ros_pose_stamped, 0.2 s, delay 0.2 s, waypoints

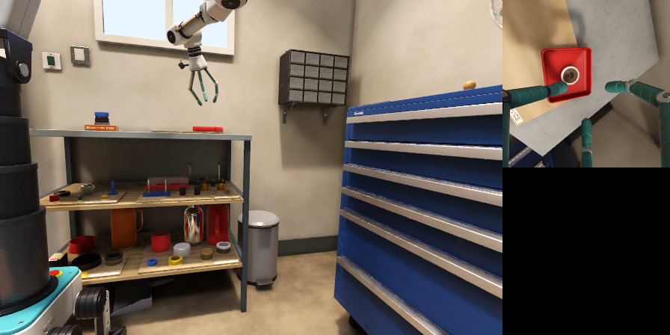R 514 -525 1005, 37 -24 -90, 49 -77 41, 60, tips 0 -36 199, 31 18 199, -31 18 199. Base. Camera -746 -520 849, 98 -18 -13, -18 -98 3
pose: {position: {x: 0.5143, y: -0.5252, z: 1.0050}, orientation: {x: 0.930, y: 0.289, z: 0.143, w: 0.174}}
gripper: {position: 0.0595}
thumb: {thumb_x: 0.0000, thumb_y: -0.0357, thumb_z: 0.1991}
index: {index_x: 0.0314, index_y: 0.0184, index_z: 0.1994}
middle: {middle_x: -0.0313, middle_y: 0.0185, middle_z: 0.1993}
base: {forward: 0.0000, left: 0.0000, turn_left: 0.000}

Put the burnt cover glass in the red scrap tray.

finished: true
